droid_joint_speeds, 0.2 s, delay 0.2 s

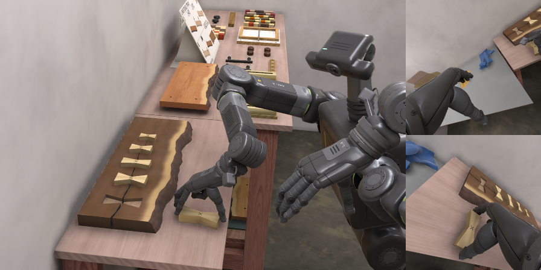R joints 120 -4 -97 94 -107 97 -65, 480 100 25, 0 0 -100, 94 -33 0, 96, tips 15 -13 123, 24 106 124, 7 106 125, -10 40 66, -21 39 60. L joints 58 113 5 105 115 -97 16, 308 447 290, 0 0 -100, -100 0 0, 96, tips 15 12 123, 21 -106 124, 4 -106 125, -13 -107 122, -28 -104 102. Torso joints 145. Base. Camera 548 1131 779, -6 -89 -46, -100 5 3

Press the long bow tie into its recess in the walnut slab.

[0.00, 0.00, 0.00, 0.00, 0.00, 0.00, 0.00, 0.06, 0.000, 0.054, 0.012, 0.000, -0.045, 0.005, 0.000, -0.036, 0.000, 0.000, 0.000, 0.000, 0.000, 0.000, 0.000, 0.00, 0.00, 0.00, 0.00, 0.00, 0.00, 0.00, 0.00, 0.000, 0.000, 0.000, 0.000, 0.000, 0.000, 0.000, 0.000, 0.000, 0.000, 0.000, 0.000, 0.000, 0.000, 0.000, 0.000, 0.000, 0.000, 0.00]
